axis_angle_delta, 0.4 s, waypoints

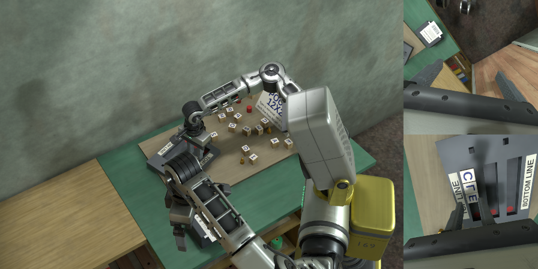R 498 -285 77, 1 1 -100, 90 -43 0, 31. L 372 233 448, 0 0 -100, 0 100 0, 110. Base. Camera 160 836 1453, 18 -65 -74, -97 -23 -4

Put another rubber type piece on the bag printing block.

right position: -10.9 -6.5 0.0; rotation: -0.01 0.00 1.00 23.0; gripper: 3.7
left position: 0.0 0.0 0.0
base: 0.0 0.0 0.0
